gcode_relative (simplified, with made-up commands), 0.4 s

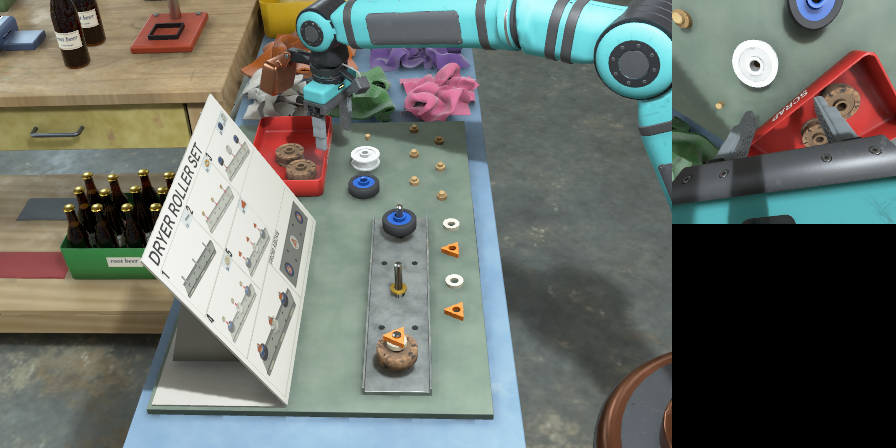R 840 -263 81, 0 0 -100, 34 94 0, 72. Camera 453 1031 882, 23 -76 -60, -97 -24 -7

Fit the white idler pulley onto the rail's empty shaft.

G91 G1 X-39.5 Y-5.0 Z-11.8
